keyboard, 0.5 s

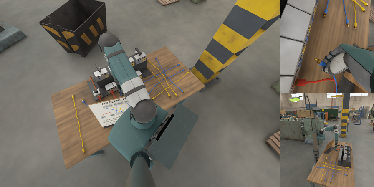R -194 921 469, -58 82 -5, 82 57 -2, 8, tips 13 33 124, 22 57 125, 5 56 126. Base. Head -51 63. Camera 1811, 0 89 45, 100 0 0

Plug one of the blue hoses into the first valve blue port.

> a9 f10 w16 k2 q19 j1 x8
